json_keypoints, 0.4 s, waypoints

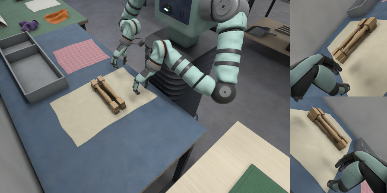R 324 -123 44, 0 0 -100, 100 -1 0, 34, tips 13 16 104, 18 63 105, 3 63 105. L 365 108 68, 1 0 -100, -100 2 -1, 34, tips 12 -16 104, 17 -62 105, 3 -63 105. Base. Camera 725 559 679, -42 -50 -75, -76 65 0
{"right": {"points": [323.4, -122.3, 163.9, 297.0, -122.3, 43.7, 351.0, -122.9, 44.0], "thumb": [12.6, 16.1, 104.3], "index": [18.0, 62.7, 104.9], "middle": [3.0, 62.6, 105.1]}, "left": {"points": [363.7, 108.1, 188.4, 338.1, 108.1, 68.0, 392.4, 107.1, 68.7], "thumb": [12.5, -15.7, 104.3], "index": [17.4, -62.3, 104.9], "middle": [3.2, -62.8, 105.2]}, "base": [0.0, 0.0, 0.000]}

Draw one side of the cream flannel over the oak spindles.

{"right": {"points": [324.4, -122.5, 163.7, 297.1, -122.9, 43.7, 351.6, -123.2, 43.7], "thumb": [12.7, 15.6, 104.3], "index": [18.0, 62.8, 104.9], "middle": [3.1, 62.7, 105.1]}, "left": {"points": [325.9, 127.8, 163.9, 299.2, 128.5, 43.8, 353.4, 127.6, 44.0], "thumb": [12.7, -16.2, 103.9], "index": [17.3, -61.9, 104.8], "middle": [3.2, -62.4, 105.2]}, "base": [0.7, 0.5, 0.000]}
